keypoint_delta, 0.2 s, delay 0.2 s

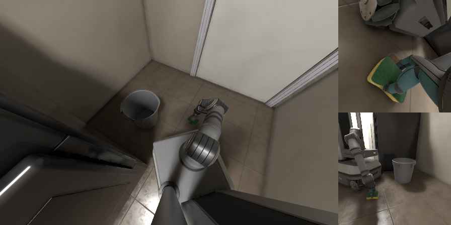R 219 949 442, 6 99 11, -72 13 -68, 40, tips 13 11 105, 17 63 106, 4 64 106. Camera 968, 0 87 49, 100 0 0

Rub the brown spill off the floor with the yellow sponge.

R441500440491502490510499509t501508499i500496499m500496499
